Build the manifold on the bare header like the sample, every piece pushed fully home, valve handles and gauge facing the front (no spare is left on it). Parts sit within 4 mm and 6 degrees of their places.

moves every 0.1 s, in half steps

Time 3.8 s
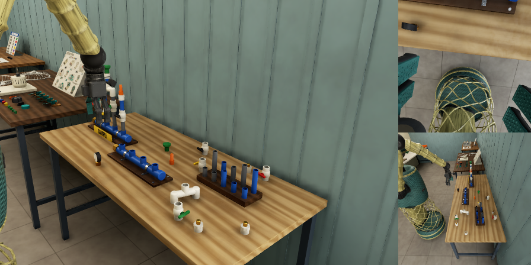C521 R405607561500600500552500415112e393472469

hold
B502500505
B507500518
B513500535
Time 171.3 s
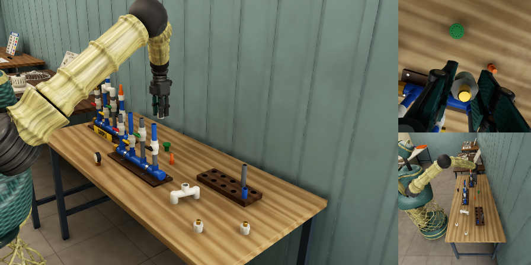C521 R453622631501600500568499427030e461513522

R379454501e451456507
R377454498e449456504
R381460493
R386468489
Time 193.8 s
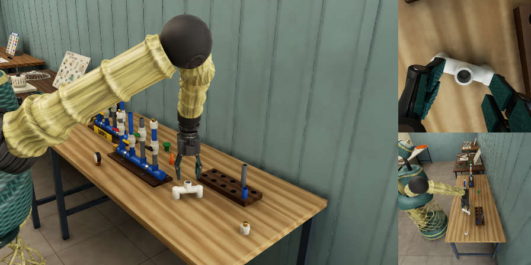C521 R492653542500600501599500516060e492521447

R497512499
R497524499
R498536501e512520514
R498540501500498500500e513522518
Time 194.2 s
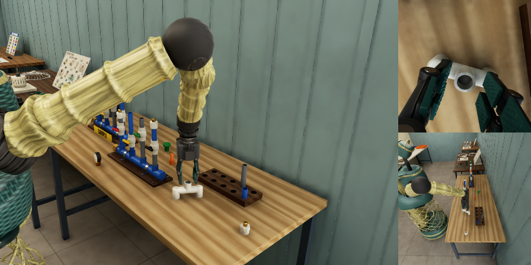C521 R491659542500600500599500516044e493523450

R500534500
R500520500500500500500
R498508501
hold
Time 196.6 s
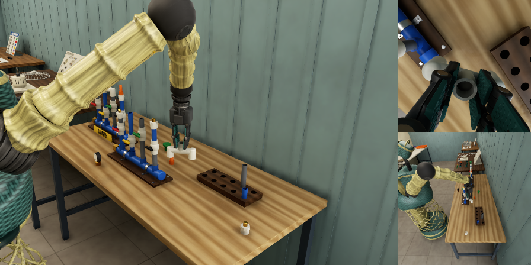C521 R482632572500600499598499478025e481508471

R444426580503530501500
R438424575503530501500
R430424568500530500500
R424424562500532500500e441456545
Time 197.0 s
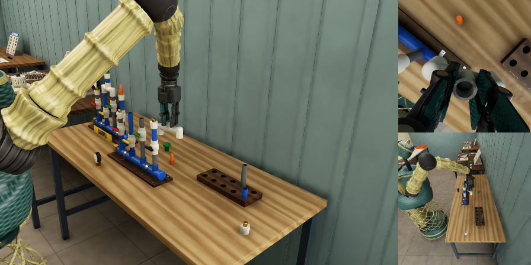C521 R469615588500600500590499456025e469498483

R418426554501532502500e442458535
R415430546501530502500e435458533
R411436540500528500500e433458529
R412444534500526500500e436462527
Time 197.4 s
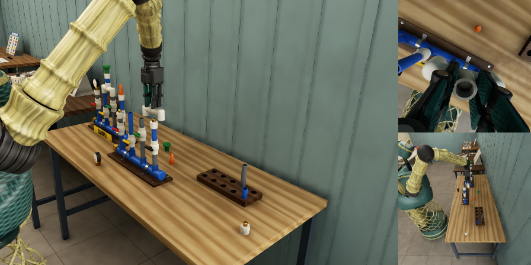C521 R450600599500600500577499437025e454489491

R423458526501522502500e444470521
R439476518501518502500e456478518
R461496510500512500500e475490513
R479508505500506500500e488498511
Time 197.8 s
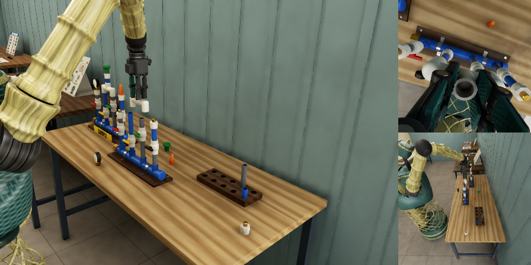C521 R436594603501600500568499426025e444483495

hold
R500502500
hold
hold
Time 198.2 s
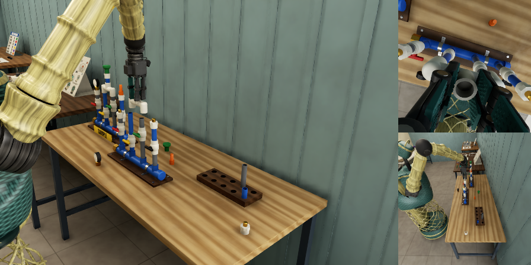C521 R435596604500600500567500426025e444483496

R497500499
R493508493
R488516489
R489518491
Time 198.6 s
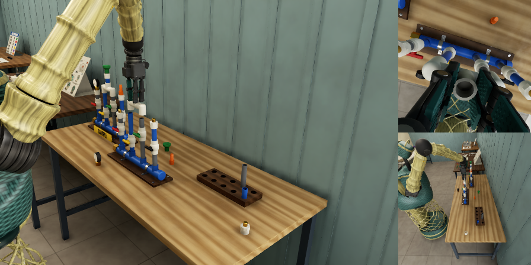C521 R433598602500600500567500426025e443483496

R491518494
R496518498
R499520498
R500524500
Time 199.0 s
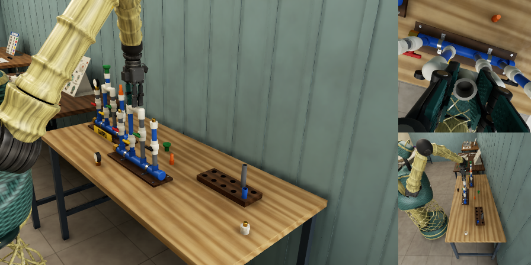C521 R433602602500600500567500426025e443484497

R500526500
R500530500
R499538498498500501500
R502548499
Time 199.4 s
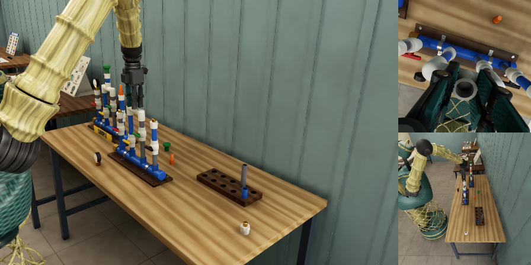C521 R433604602500600503567502426025e443484498

R502552499
R500548500
R501536502
R500512500
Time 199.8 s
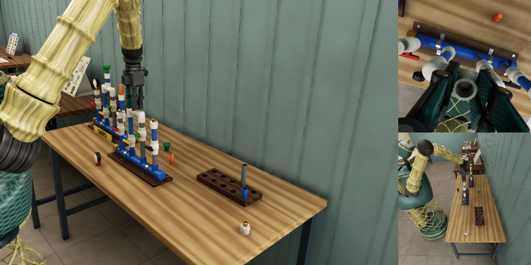C521 R433605602500600500567500426025e443484500

R501500497
R500498500
hold
hold
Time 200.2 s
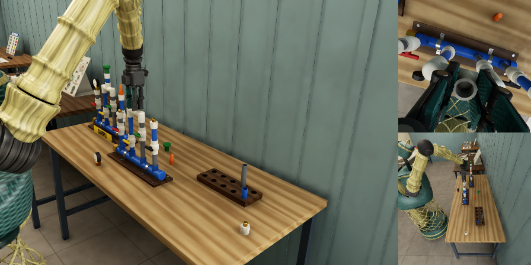C521 R433605602500600499567500426025e443484499

R500498500500500500535
hold
hold
hold
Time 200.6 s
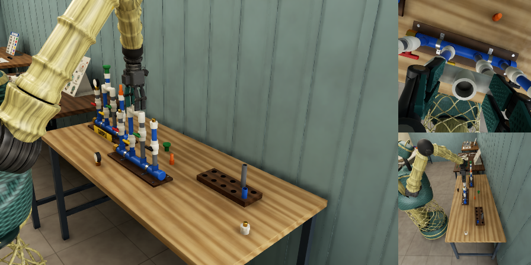C521 R433605601500600499567500426060e443484499

hold
hold
R498486501
R497470499
R492458491
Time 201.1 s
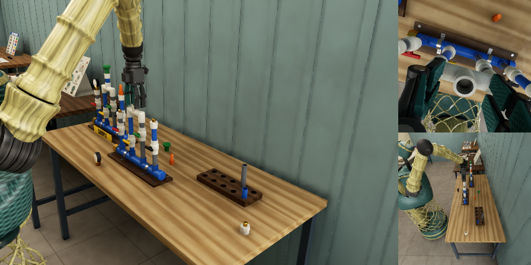C521 R433602602500600499567500426060e442483498

R482460481
R462492466500502500500e485480474
R443532452500504500500e478482486
R427566451e469486507
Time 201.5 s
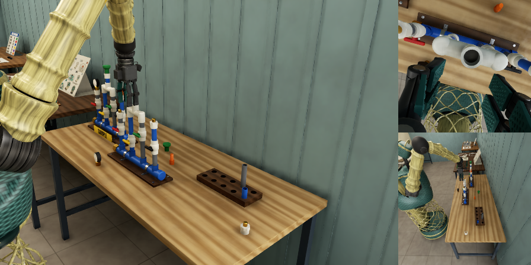C521 R425601594500600500566500425060e438479493

R418584459500504500500e461494532
R416596478e456504560
R418602498500504500500e450514583
R423602519
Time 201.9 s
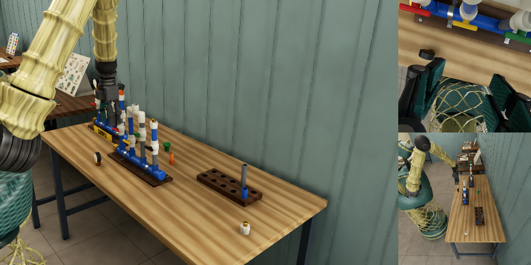C521 R407621589501600500564499423060e428479505

R425600535501504502500
R432596549501504502500
R441590555501504502500
R456576552e466554584
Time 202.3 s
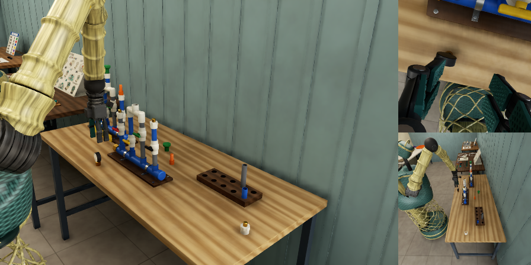C521 R392642598500600500562499421060e415489529

R470560540500502500500e478546564
R484542526
R493526515
R496512505
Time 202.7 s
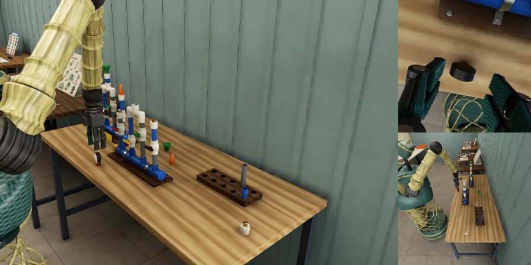C521 R388653605500600499561499421060e411496539

hold
hold
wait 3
R502500499
hold
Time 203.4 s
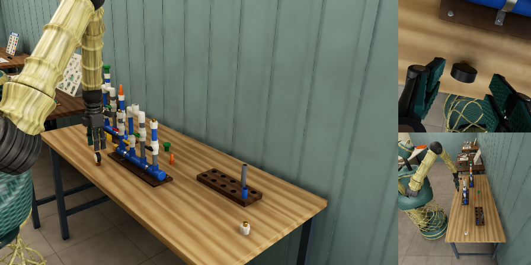C521 R388653605500600500561499421060e411497539

hold
hold
R498508501500502500497
R497520499
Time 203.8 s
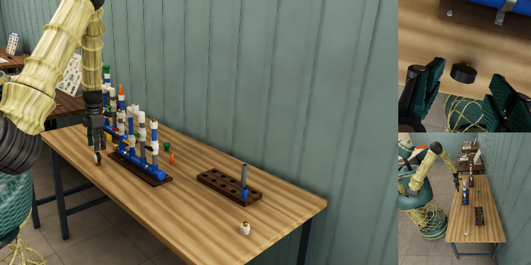C521 R388654605500600500560499420058e411497540

R497538499500502500500
R500552500500504500500
R500552500
R500542500
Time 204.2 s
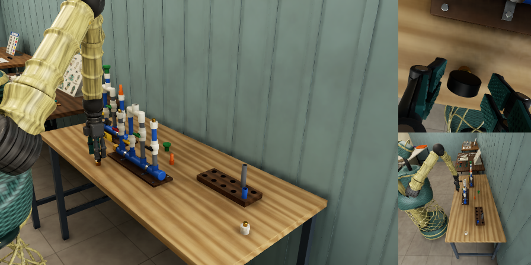C521 R387665605500600499559499419057e408503546

R500528500
R500516500
hold
hold
R499500498
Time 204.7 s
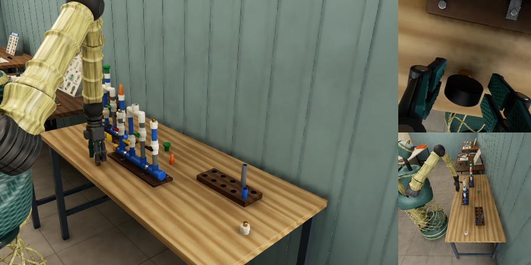C521 R387668605500600500559499419057e407505549

hold
hold
hold
R500500500501500502460
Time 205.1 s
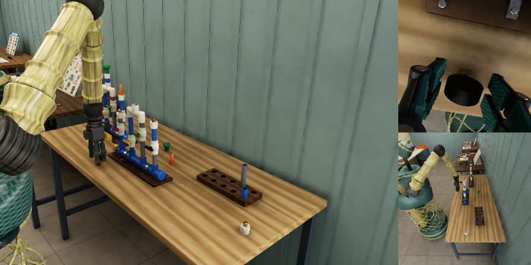C521 R387668604500600500559500419057e407505549

R500500500501500502460
R500500500500500500460
R500498500499500498460
R498498501500500500490
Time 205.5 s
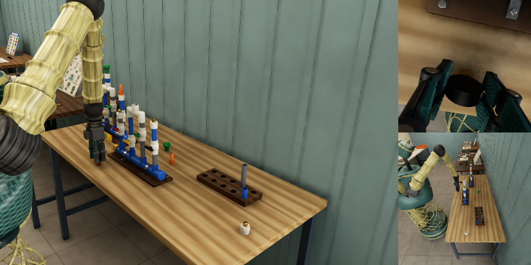C521 R387668604500600500559500419042e407505549

R498500501500500500490
R500500500500500500490
hold
hold
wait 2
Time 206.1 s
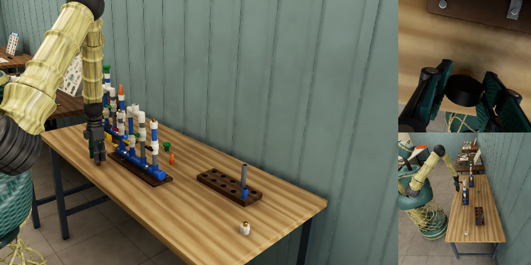C521 R387668605500600500559500419042e407505549

R502486499
R502470499e511482480
R503442501500498500500e519468465
R505418504e524456450
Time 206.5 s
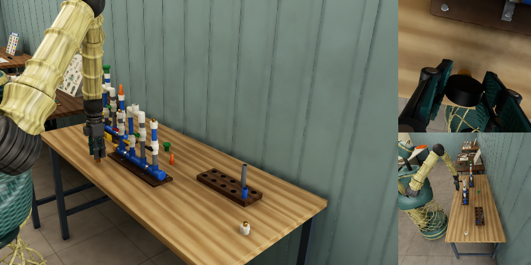C521 R388661605500600500559500420042e409501544

R510396510500496500500e531450440
R513384515500496500500e537452433
R522380521500496500500e539458434
R529384528498496501500e537468441
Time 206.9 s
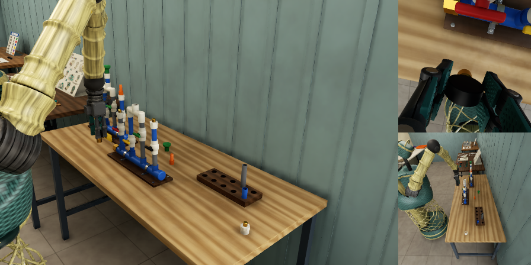C521 R391637608500600500562500421042e416490530

R534388535498496501500e536476451
R537390540500496500500e534484457
R544394545500496500500e530490467
R547400547500496500500e526496477
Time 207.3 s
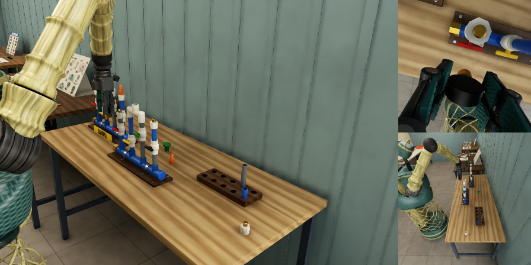C521 R399613616500600500564500423042e424486520

R546414546500496500500e523500487
R541434542e518506497
R535468537501498497500e514512510
R528500529e510518518
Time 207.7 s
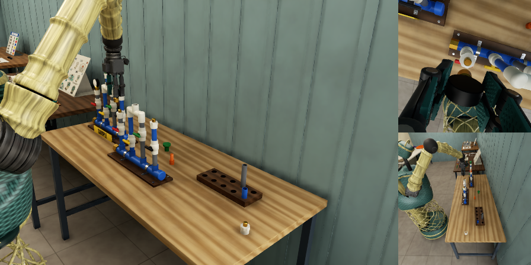C521 R409598625500600500566500425042e428487519

R515518519500498500500e506514515
R505518507
R500512500
hold
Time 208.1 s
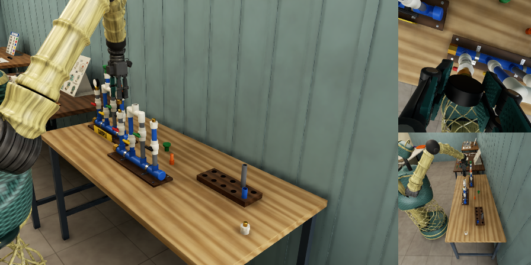C521 R411602628500600500567500425042e429489522

hold
hold
R499500498
R499508496
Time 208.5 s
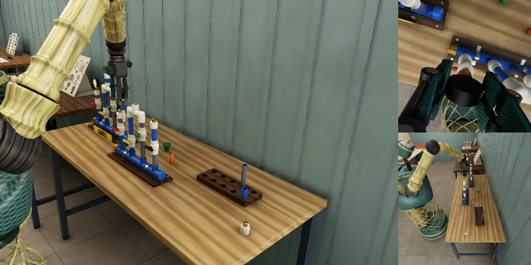C521 R411602628500600500566500425042e429489522

R499518491
R499522491
R499520496
R499520498
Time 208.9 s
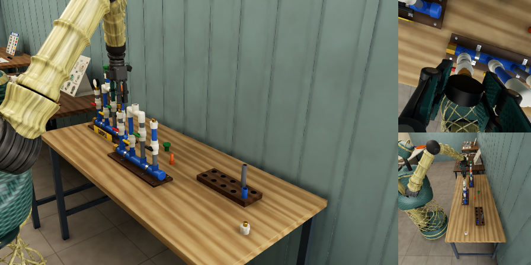C521 R411607626500600500566500425042e429490522

R500520500
R500518500
R500516500
R498514501
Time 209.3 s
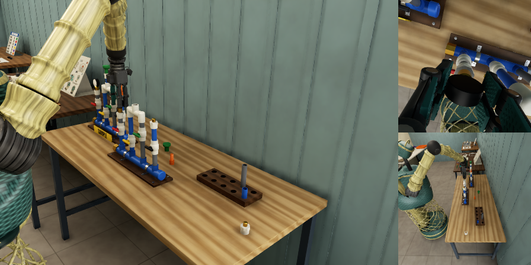C521 R411611626500600500566500425042e429491524

R498516501
R500518500
R500520500
R500516500
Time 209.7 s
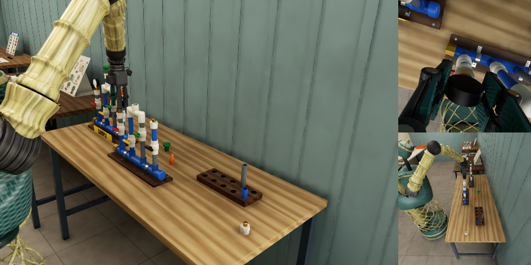C521 R411611627500600500566500425042e429491525

R500514500
R500508500
R500504500
R500502500
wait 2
R500504500500500500510
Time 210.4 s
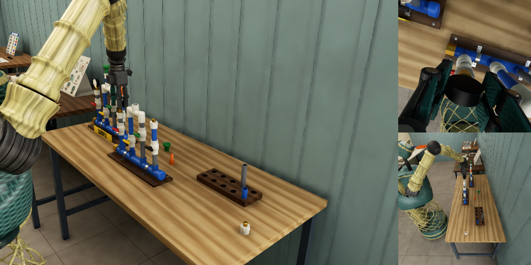C521 R411611627500600500566500425042e429491524

R500504500500500500504
hold
hold
hold
hold
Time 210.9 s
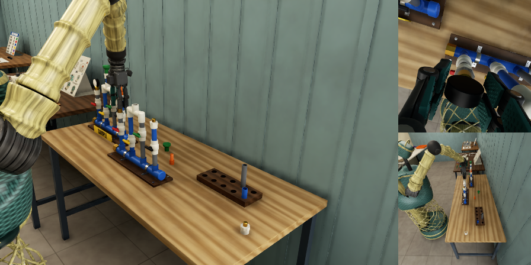C521 R411612627500600500566500425046e429492525

hold
R500486500500500500514
R500470500
R500446500
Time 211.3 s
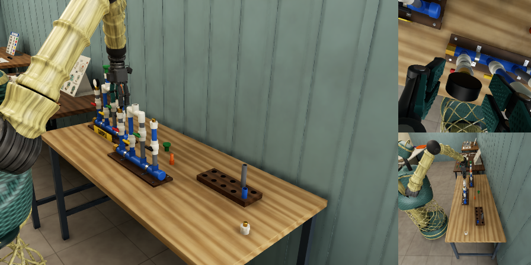C521 R411607627500600500566500425060e428490523

R505432504
R524442513
R545468523e523512498
R569508530e539530514
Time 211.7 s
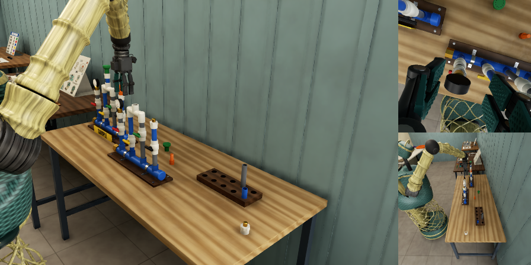C521 R418597630500600500567500425060e430489520

R588542532e544542525
R592566524e547548529
R591578512e549550522
R588584500e550548516
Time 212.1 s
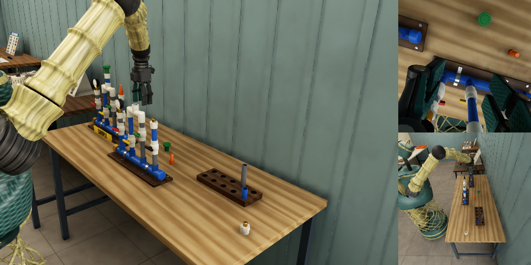C521 R438612635500600500566500425060e440499526

R587588488e550544509
R582590475e549540500
R577588464e549536493
R572586453e547532487
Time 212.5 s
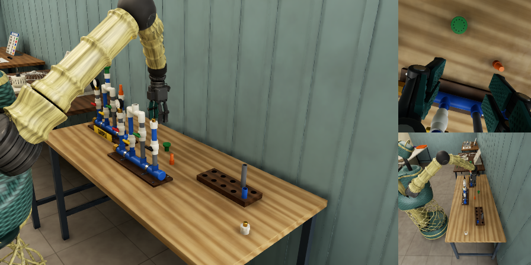C521 R455631628500600500567500425060e452509526

R567584446e546528483
R559580442e542524480
R549574441e538522481
R535564452
